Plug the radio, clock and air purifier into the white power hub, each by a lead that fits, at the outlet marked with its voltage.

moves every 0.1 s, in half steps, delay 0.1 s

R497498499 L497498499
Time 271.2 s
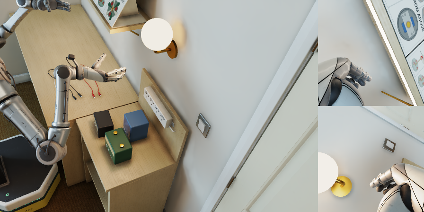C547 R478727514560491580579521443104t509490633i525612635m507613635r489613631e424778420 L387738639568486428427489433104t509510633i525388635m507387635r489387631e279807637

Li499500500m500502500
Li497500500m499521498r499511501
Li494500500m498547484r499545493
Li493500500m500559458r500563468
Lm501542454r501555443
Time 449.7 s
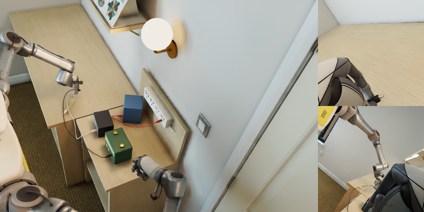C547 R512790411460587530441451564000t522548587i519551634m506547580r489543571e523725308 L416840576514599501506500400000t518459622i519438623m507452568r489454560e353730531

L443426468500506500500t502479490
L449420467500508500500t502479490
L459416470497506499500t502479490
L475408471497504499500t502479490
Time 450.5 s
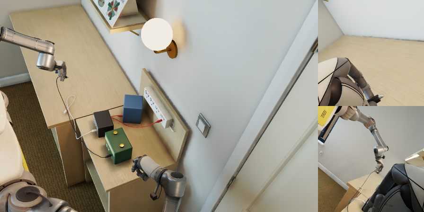C547 R512790411460587530441451564000t522548587i519551634m506547580r489543571e523726308 L404803564516599501499501400000t518459621i519438623m507452568r489454560e325707519

L543406473497502493500t502479490
R499498498 L558424467497500493500t502479490
L573444463496500495500t502479490
L587470459496500495500t502480491
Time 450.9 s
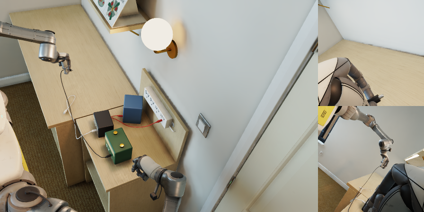C547 R512790411460587530441451564000t522548587i519551634m506547580r489543571e523726309 L414785558521598499500499400000t518459621i519438623m507452568r489454560e322703516

L594490456493500494500t502480491e575514538
L594504454493500494500t502479491
L594508454496500495500t502479490
L592512455496500495500t502479490
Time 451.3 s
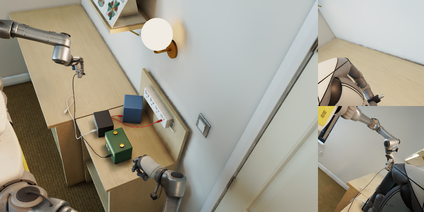C547 R512790412460587529441451564000t522548587i519551634m506547580r489543571e523726308 L434784549525597495500495400000t518459622i519438623m507452568r489454560e336706523

L592512457496500495500t502479490
L594512456495500493500t502479490
L594514454493500494500t502479491i504521487
L592514455494500496500t502479491e598516511
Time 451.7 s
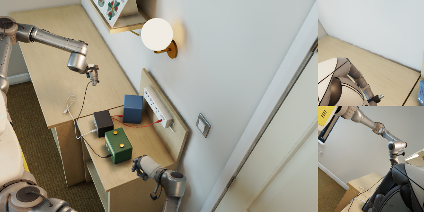C547 R512790411460587530441451564000t522548587i519551634m506547580r489543571e523726308 L455787540528596491499491400000t518459621i519438623m507452568r489454560e355711529

L592512455496500495500t502479490e600518506
L592512455496500495500t502479490e596522501
L592514457496500495500t502479490
L592512457495500493500t502479490
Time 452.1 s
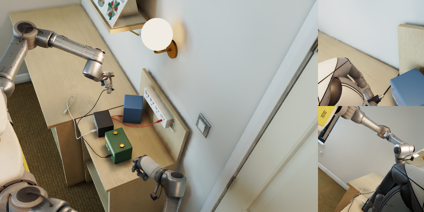C547 R512790411460587530441451564000t522548587i519551634m506547580r489543571e523726308 L476790530531594487499487401000t518459621i519438623m507452568r489454560e376715531

L591512458495500493500t502479490
L591512458495498493500t502479490
L592512457495498493500t502479490
L588510456496500495500t502479490
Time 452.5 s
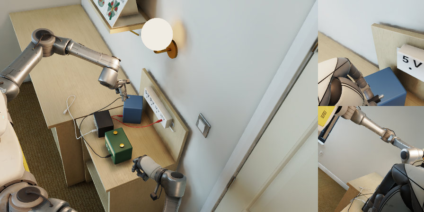C547 R512790411460587530441451564000t522548587i519551634m506547580r489543571e523726308 L496794521534593483500483402000t518459621i519438623m507452568r489454560e395720528

L580510462496500495500t502479490
L561508470498500494500t502479490
L542504480498500494500t502479490
L521500489t502479490
